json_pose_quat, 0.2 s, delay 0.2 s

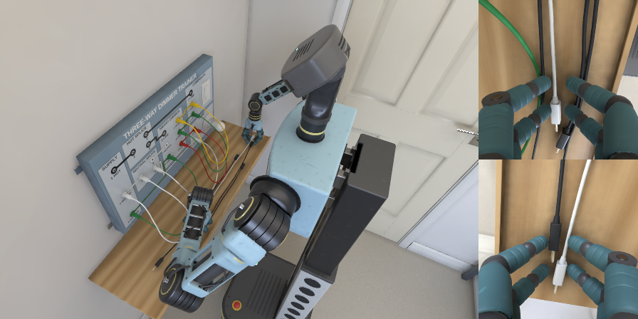R 361 -458 16, -2 7 -100, 98 21 0, 20, tips 19 -18 131, 19 18 131, -19 18 131, -19 -18 131. L 352 85 19, 17 -3 -99, -98 -5 -17, 15, tips 18 16 131, 19 -16 131, -19 -16 131, -19 15 131. Base. Camera 2 545 1016, 26 -62 -74, -90 -43 5
{"right": {"position": [0.361, -0.458, 0.016], "rotation": [0.028, -0.628, -0.777, -0.021], "gripper": 0.020, "thumb": [0.019, -0.018, 0.131], "index": [0.019, 0.018, 0.131], "middle": [-0.019, 0.018, 0.131], "ring": [-0.019, -0.018, 0.131]}, "left": {"position": [0.352, 0.085, 0.019], "rotation": [0.048, -0.721, 0.687, -0.072], "gripper": 0.015, "thumb": [0.018, 0.016, 0.131], "index": [0.019, -0.016, 0.131], "middle": [-0.019, -0.016, 0.131], "ring": [-0.019, 0.015, 0.131]}, "base": [0.000, 0.000, 0.000]}

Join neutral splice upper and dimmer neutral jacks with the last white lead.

{"right": {"position": [0.360, -0.458, 0.015], "rotation": [0.030, -0.628, -0.777, -0.021], "gripper": 0.021, "thumb": [0.019, -0.019, 0.132], "middle": [-0.019, 0.019, 0.132]}, "left": {"position": [0.354, 0.085, 0.015], "rotation": [-0.025, -0.723, 0.690, -0.028], "ring": [-0.019, 0.016, 0.131]}}
